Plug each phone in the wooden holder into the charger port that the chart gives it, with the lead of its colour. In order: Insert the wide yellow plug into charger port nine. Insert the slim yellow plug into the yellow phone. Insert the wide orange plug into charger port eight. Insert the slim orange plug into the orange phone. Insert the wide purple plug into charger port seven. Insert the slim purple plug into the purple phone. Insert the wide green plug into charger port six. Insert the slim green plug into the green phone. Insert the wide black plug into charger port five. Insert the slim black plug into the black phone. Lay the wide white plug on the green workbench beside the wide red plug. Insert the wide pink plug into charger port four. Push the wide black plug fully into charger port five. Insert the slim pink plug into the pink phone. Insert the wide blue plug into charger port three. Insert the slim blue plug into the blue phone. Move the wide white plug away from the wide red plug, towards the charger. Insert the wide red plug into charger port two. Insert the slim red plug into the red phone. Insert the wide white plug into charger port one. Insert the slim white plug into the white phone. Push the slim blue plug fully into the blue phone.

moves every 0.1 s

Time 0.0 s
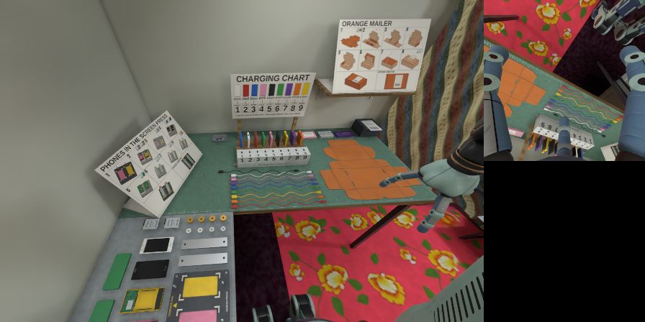C545 R623608317499600500401499489142t500418647i571541647m429541647e564513263

hold
B504499500
B514496500
B528492500
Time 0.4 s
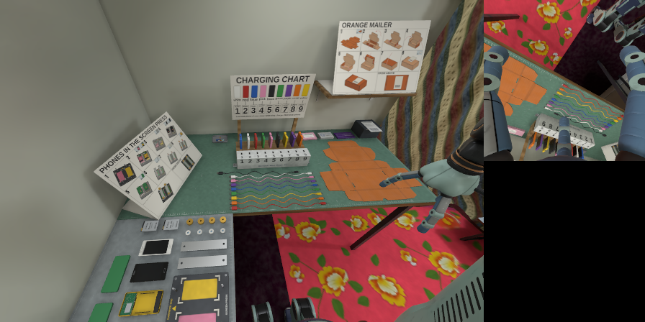C545 R624608317500600500401500489142t500418647i571541647m429541647e564513265

B541488500
B550485500
B555483500
B558482500
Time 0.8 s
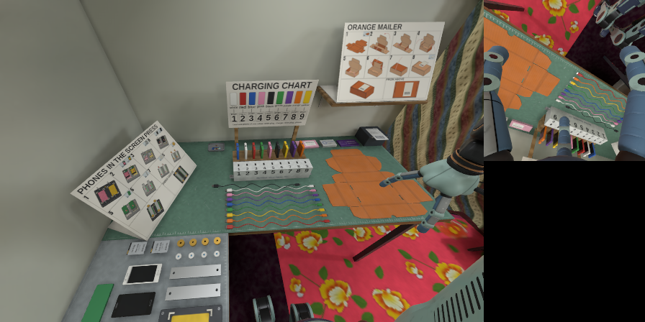C545 R623608317500600500401500489142t500418647i571541647m429541647e564513264

B556483500
B550485500
B541488500
B528492500
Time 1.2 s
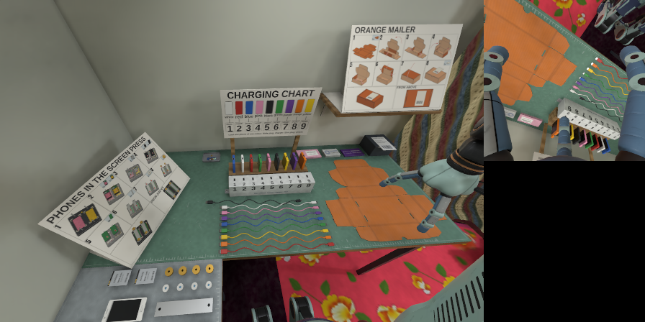C545 R623608317499600499401499489142t500418647i571541647m429541647e563513261

B515495500
hold
hold
hold
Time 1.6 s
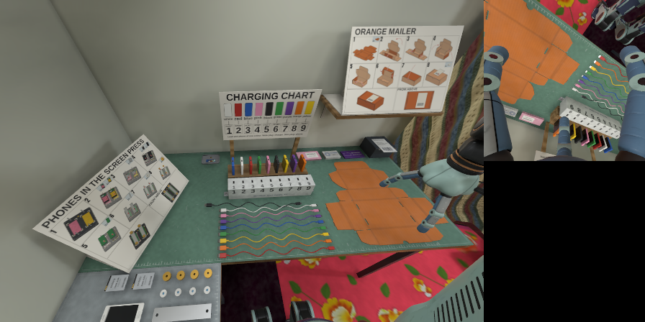C545 R623608317499600500401499489142t500418647i571541647m429541647e564513264

hold
hold
hold
hold
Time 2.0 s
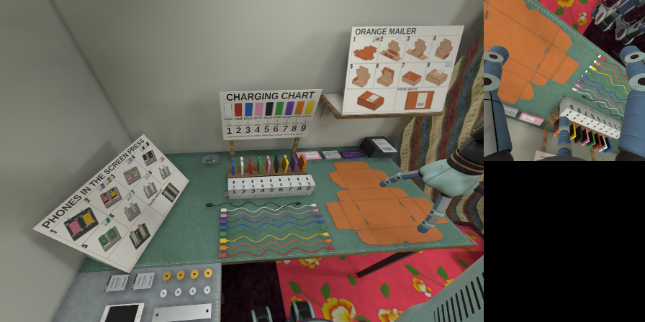C545 R623608317499600500401499489142t500418647i571541647m429541647e564513263

R486503500t500505500i495497500m505497500
R470508500500501500500t500512500i490494500m510494500
R455511500500506500500i490494500m510494500
R445513500500512501500t500509499i491495499m509495499
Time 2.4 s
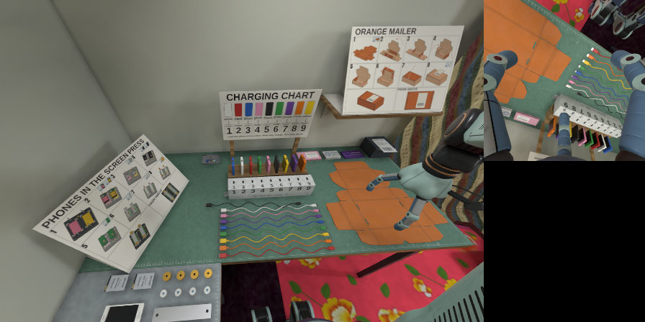C545 R609612317500600500400500496124t500430647i561535647m439535647e558512260

R441515500500514502500t500506500i491495500m509495500
R440516500500515503500t500506500i490495500m510495500
R440515500500515503500t500506500i490494500m510494500
R440515501500515502500t500507500i490494500m510494500
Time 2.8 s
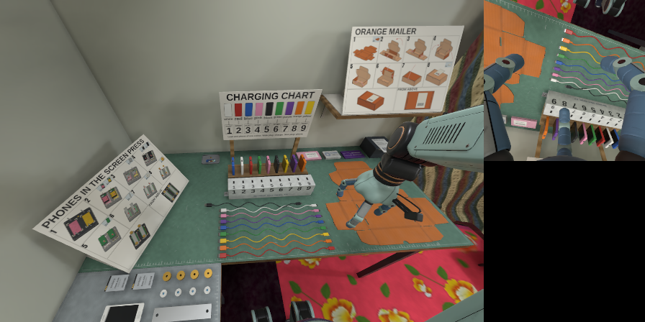C545 R583618317498600499402498518101t500437647i549528647m451528647e552510252

R439515500500515502500t500507500i490494500m510494500
R439515500500515503500t500508500i490494500m510494500
R439516500500515503500t500508500i490494500m510494500
R440515501499515503500t500509500i490494500m510494500
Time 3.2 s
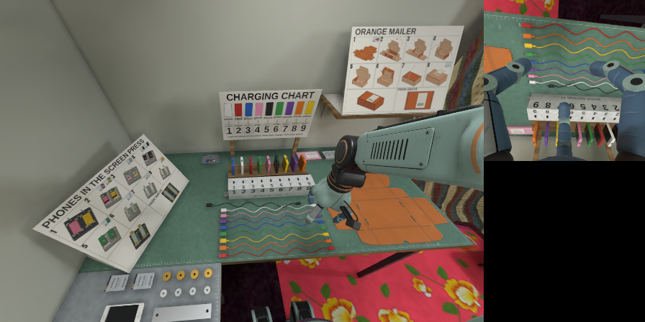C545 R557625317497600500408497539077t500447647i538522647m462522647e551509249

R439515501499515503500t500509500i489494500m511494500
R439515500500515503500t500511500i489494500m511494500
R440515500500515503500t500512500i489494500m511494500
R439515500499515504500t500512500i495497500m505497500
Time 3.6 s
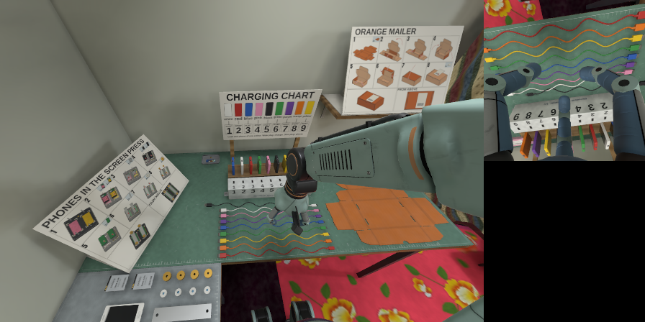C545 R531632318495600500419496559049t500460647i525515647m475515647e551510254

R438516501499515504500t500512500i495497500m505497500
R439516501499515503500t500512500i496498500m503498500
R439516500498515503500t500502500i496498499m504498499
R440516500498515503500t500504498i491495497m509495497
